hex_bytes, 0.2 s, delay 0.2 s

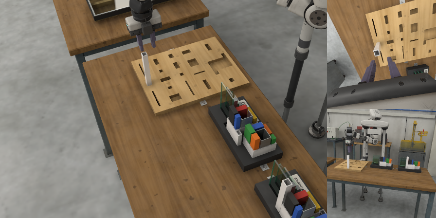R -130 874 1087, 1 100 0, 94 -1 34, 33. Base. Camera 1071, -6 74 67, 100 8 0

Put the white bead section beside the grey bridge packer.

8027F084A7FC80781AB35800800800
